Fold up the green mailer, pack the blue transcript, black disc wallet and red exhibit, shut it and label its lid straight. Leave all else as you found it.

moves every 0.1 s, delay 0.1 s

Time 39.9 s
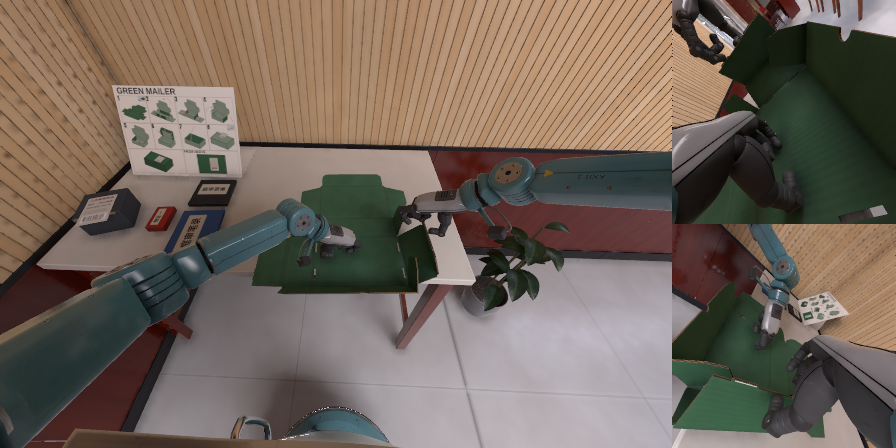C549 R551616349492599509410489542026t517518607i516576608m506543574e608534285 L503647350498599510403501475023t515480606i517428606m506457572e428587295 E503549

R531498501
R544496502
R546495502
R541490502
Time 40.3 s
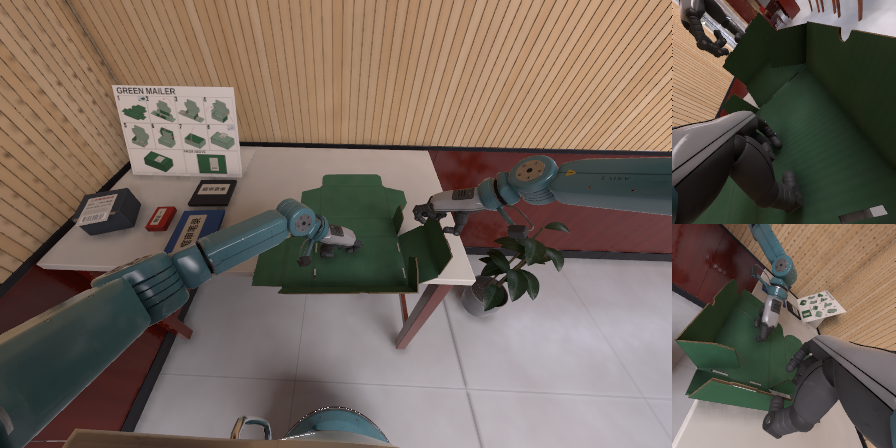C549 R564615349492599509410489542026t516518607i516576608m506543574e615536279 L503647350498599510403501475023t515480606i517428606m506457572e428587295 E503549

R534484501
R522485501
R510493501
hold
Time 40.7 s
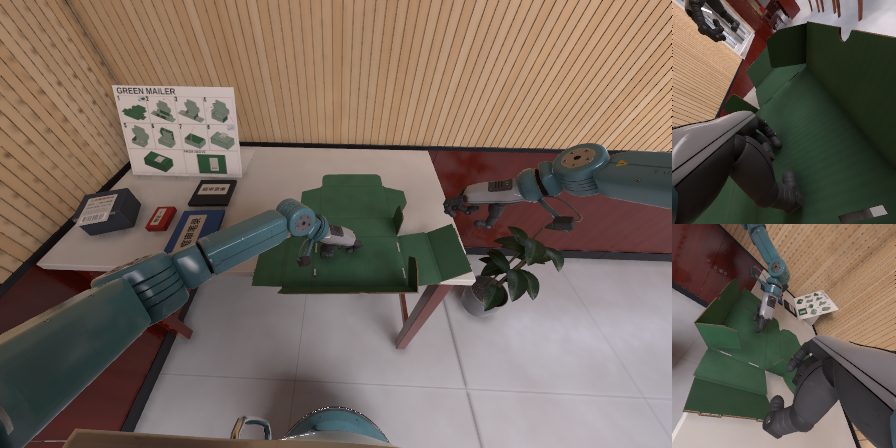C549 R576609348492599509410488542026t516519607i516576608m506543574e618535275 L503647351498599511403501475023t515480606i517428606m506457572e428587295 E503549

R500501502
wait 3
Rt501498504i499503506
Rt502491512i498512514
Rt502480517i499523516
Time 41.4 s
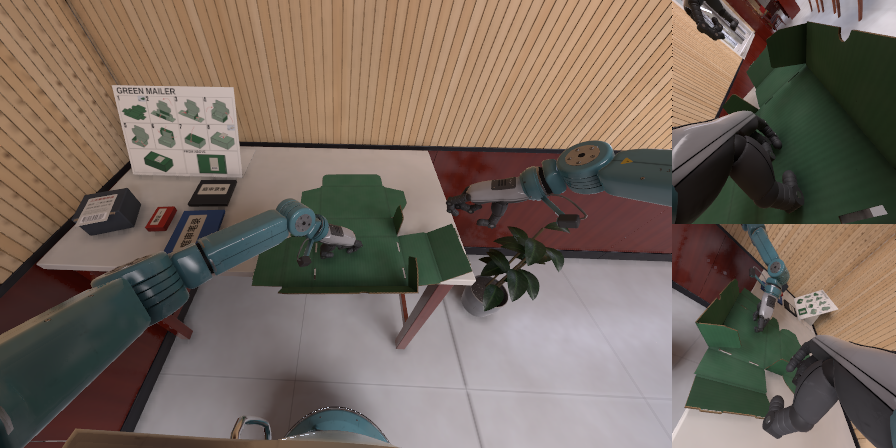C549 R577609348492599509410489542028t516517609i516578611m506543574e618535274 L503647350498599510403501475023t515480606i517428606m506457572e428587295 E503549

Rt498474512i500525509
Rt498479504
Rt499489500
Rt499495499
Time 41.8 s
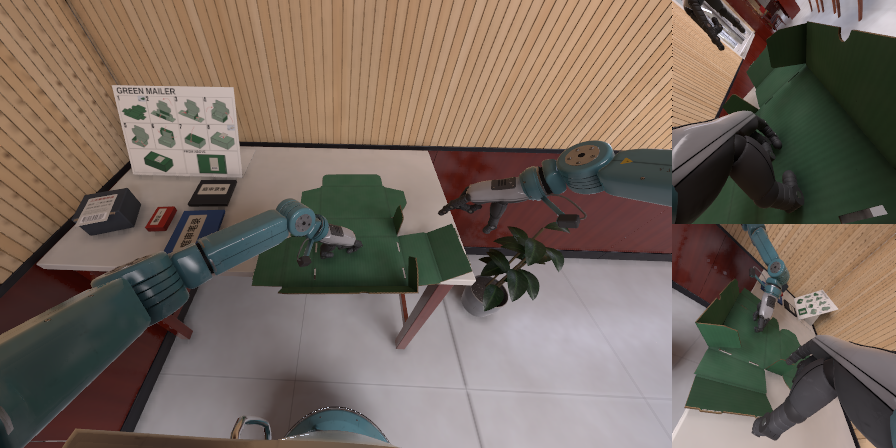C549 R577609348492599509410489542066t516493624i515604624m506543574e618535274 L503647350498599510403501475023t515480606i517428606m506457572e428587295 E503549

hold
hold
hold
hold
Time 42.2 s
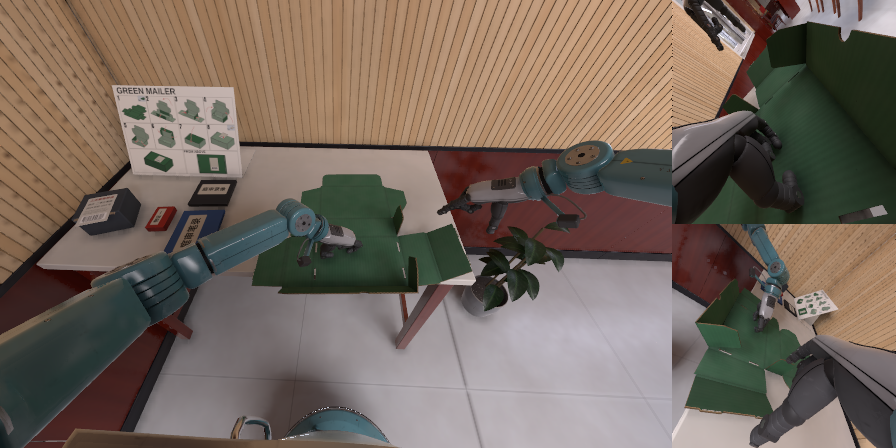C549 R577609348492599509410489542072t515488623i515605624m506543574e618535274 L503647350498599510403501475023t515480606i517428606m506457572e428587295 E503549

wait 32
R478502503500498499500t500508502i500492502 L498490499500499499500
R457502504501495498500t500510502i500490502 L496469500500497497500
R447501503502494497500i500491501 L491454497501497496500i500498501m500500502e474487503
R447501502502494498500t500506500i500495500 L485457488500498498500i500499500e469486500
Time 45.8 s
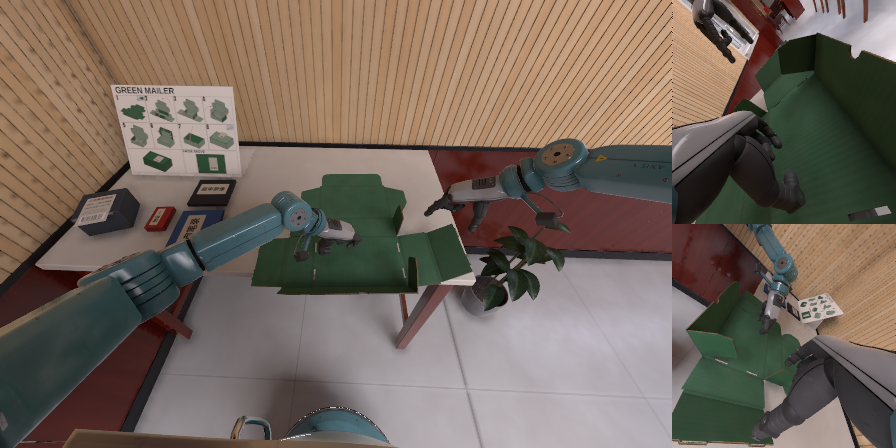C549 R562609349494599510407491536058t515496625i515596626m506543574e613532280 L501636349500599511404503472025t516481606i516426608m506457573e421584295 E503549

R448502502502494498500i500496500 L483464483500497498500
R448503503502494498500t500503500i500498500 L482470482501495498500
R449503503502494498500t500507501i500492501 L481478480501494497500
R450504502501494498500t500502500i500499500 L481486478501493496500
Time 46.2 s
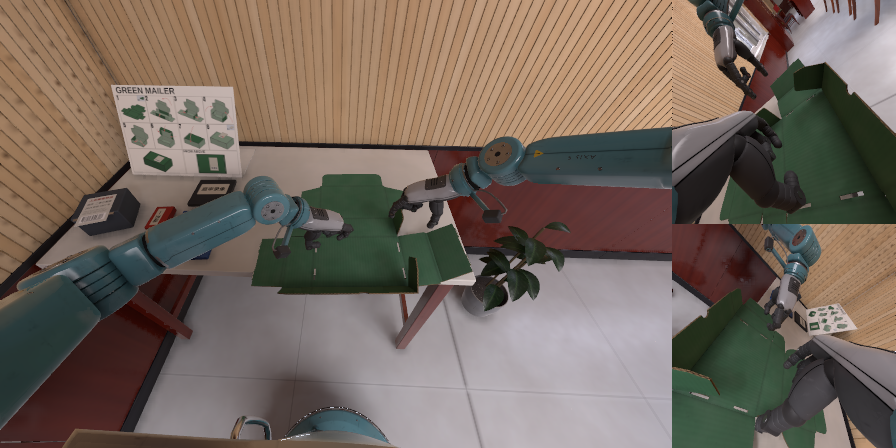C549 R542610351496599512404493529053t515500624i515592626m506543574e604530288 L494623343502599512406506467025t516481606i516425607m506457574e411581293 E503549

R455508502501494498500t500507500i500494500m500500499 L482493478502490495500
R460514502502495499500t500498499i500503499m500500501 L484498479502488495500
R467520502502496499500 L486503480503486494500
R473526502501497499500m500500501 L489506481503485493500
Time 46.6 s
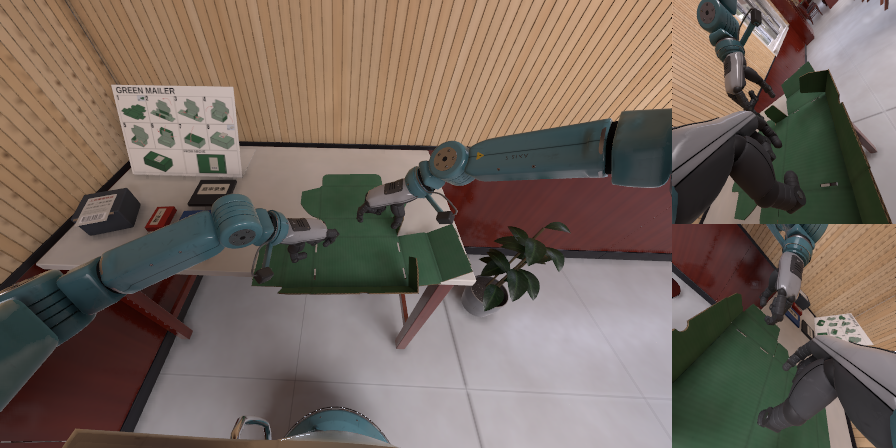C549 R523615352498599513402495521047t515504624i515589625m506543574e590531296 L487620334508598516413515453025t516481606i516425607m506457574e399583284 E503549

R480533501501498499500t500498500i500502500 L490507482503484493500
R486539501501498500500 L490508482504483493500
R493545500 L490509482504483493500
R498546500500500500500 L491509483504484493500
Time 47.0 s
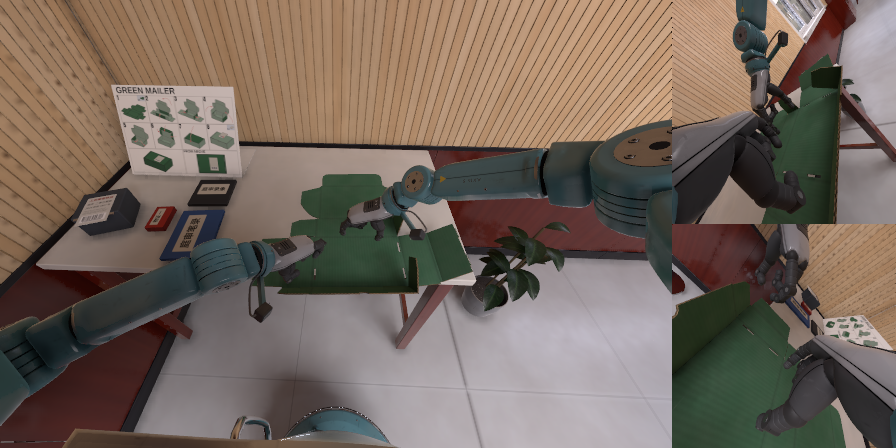C549 R516630353498599514402496517052t515501624i515592625m506543575e581541300 L482623326513596524430526434025t516481606i516425607m506457574e393590270 E503549

R500534499500501499500 L491511484504485493500
R500519499500501498500 L491513484504485494500
R499511499500500497500 L491516485503486494500
R500510499500500497500 L492520487503487495500
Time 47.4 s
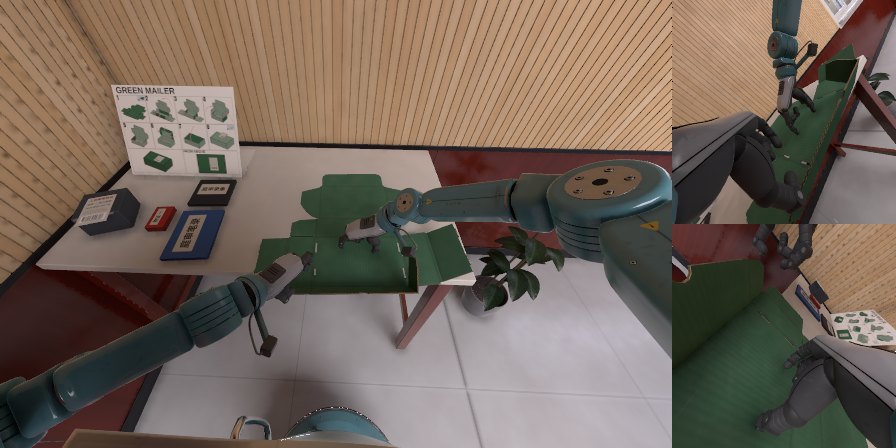C549 R515642353501599514402498518053t515500624i515592625m506543575e576553301 L478629319517593533452537421025t516481606i516425607m506457574e393599250 E503549

R501513499500500497500 L494530492502491497500
R502516499499500498500 L496536497501495498500e509509478
R502517499t501503500 L498526500e505505489
Rt501503501 L499511501500499500500e502502496
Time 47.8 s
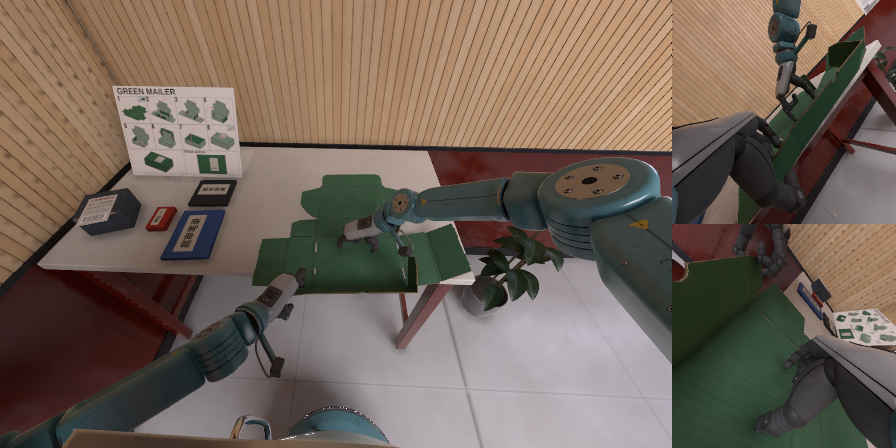C548 R515642353502599514402499518054t514499624i515592625m506543575e575553302 L476641317518591537461541418025t516481606i516425607m506457574e396603240 E503549

Rt501504501
Rt501505501 L500501502
hold
Rt501506501i500502501
Ri501502501 L500501503
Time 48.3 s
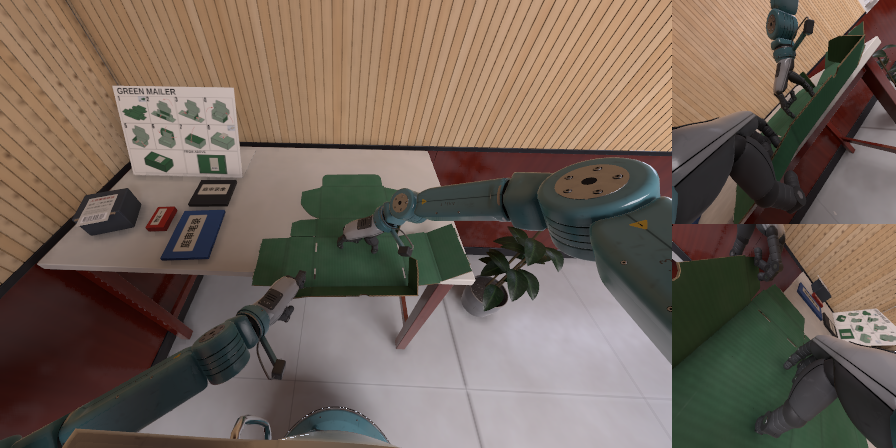C548 R515642353502599514402499518054t515499624i515591625m506543575e575553302 L476641317517591537461541417025t516481606i516425607m506457574e396603240 E503549

Rt502507501 L500501505
L500501505
Rt501507501i501498500m500500499
Rt500512501i500491501m500500497
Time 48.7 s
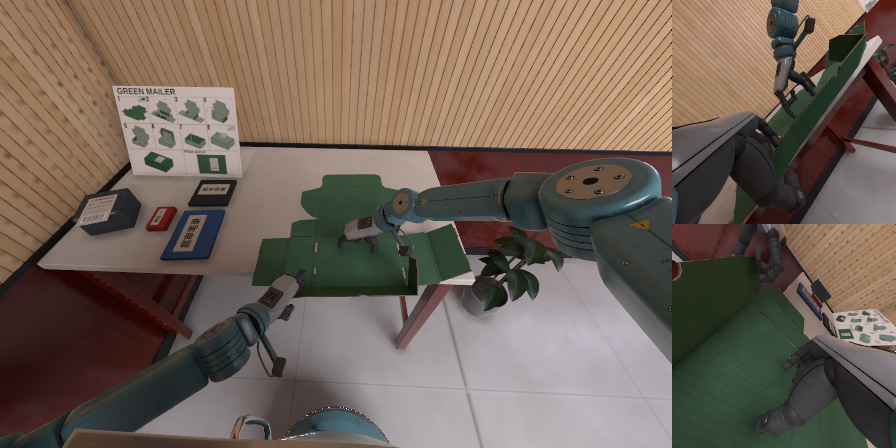C548 R515642353502599514402499518053t515499624i515591626m506543573e575553302 L476642317517591537461541417025t516481606i516425607m506457574e396603241 E503549

Rt501518500i501485500
Rt501517501m500500497
Ri501487501m500500497 L498501504
Rt502513501i501490501m500500497 L495500508500501500500
Rt502509500i501494500m500500497 L494490517500508500500
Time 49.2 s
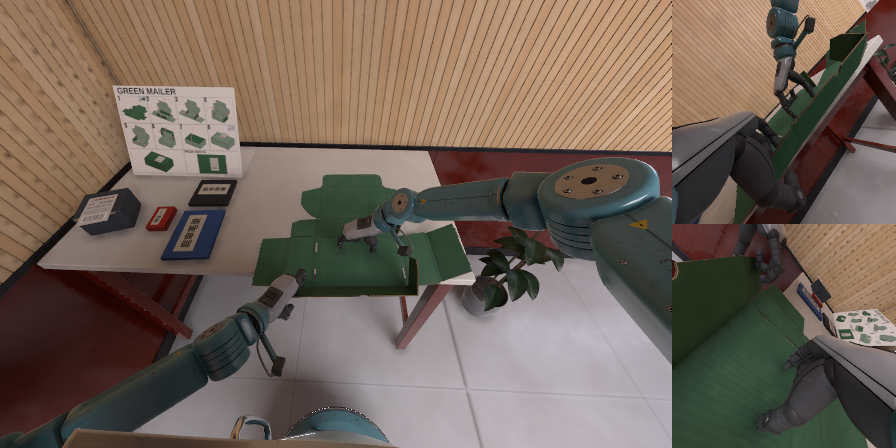C548 R514642353502599514402499518050t514502625i515590626m506544570e575553302 L475641318517591537461541417025t516481606i516425607m506457574e396603241 E503549

Rt502506500i501496500m500500497 L496480525500516500500
Rt502504500i501497500m500500497 L504476528500519500500
Rt501503501i500498501m500501498 L513476527499520500500
Rt501503501i500499501m500501500 L523479523499520500500
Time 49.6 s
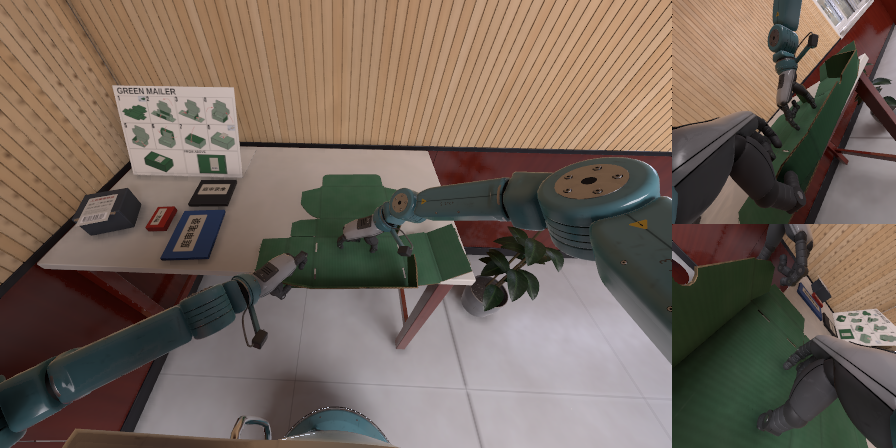C549 R514642353502599514402499518050t514502624i515590625m506544566e575553302 L476633327525591533443541428026t516481606i516425607m506457574e389594255 E503549

Rt501502500m500500502 L530483518499520500500
Ri501500500m500499503 L537489511499520499500
Rt501501500m500499503 L540495504500520499500
Ri500501500m500500503 L541503495500520499500
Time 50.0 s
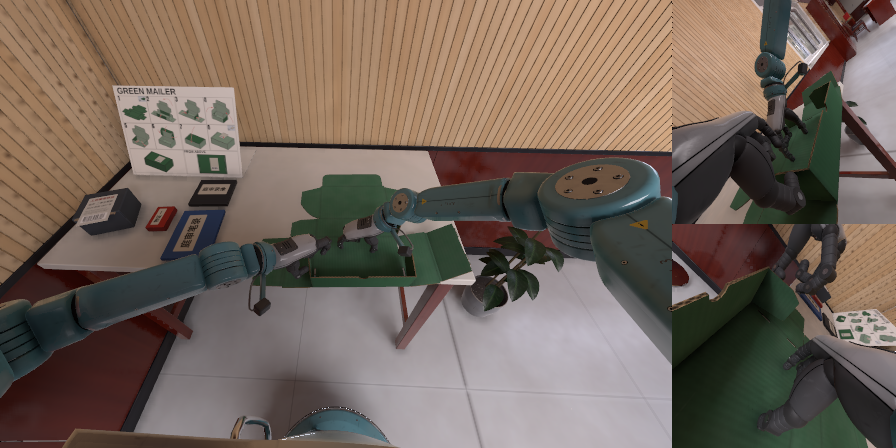C549 R514642353502599514402499518050t514502624i515590625m506543569e575553302 L492627332534591522423541451026t516482607i516425607m506457574e393583279 E503549

Rm500500503 L537511488499519500500
Rt501501500 L531518481499516500500
L523521478499512500500
Rm500500501 L513516485499507500500
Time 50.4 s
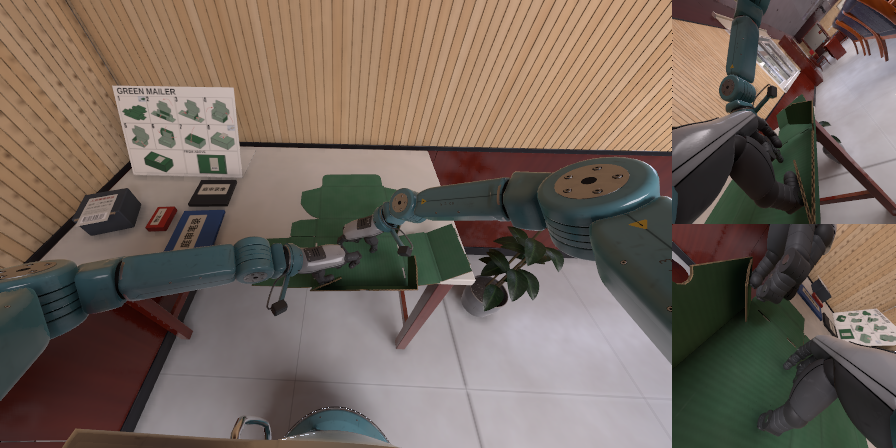C549 R514642353502599514402499518050t514502624i515591625m506543571e574553302 L505632325538591514414541469026t516481606i516425607m506457574e399579288 E503549

L505504496
L501487504500505503500e501475517
L499475507500509506500e503452530
Rt502500501 L498478501501510509500e504453526
